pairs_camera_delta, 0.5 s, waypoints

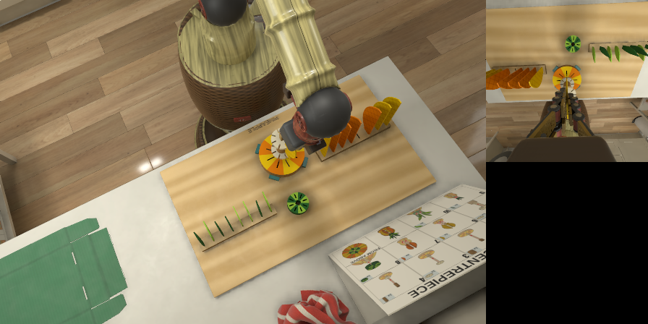R 117 -47 854, -3 11 99, -89 45 -8, 2. Camera 1028, -8 -33 -94

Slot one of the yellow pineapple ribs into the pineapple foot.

position x=+4 y=+17 z=+50 rotation rx=-0.3 ry=+0.1 rz=+0.0 grip=-2
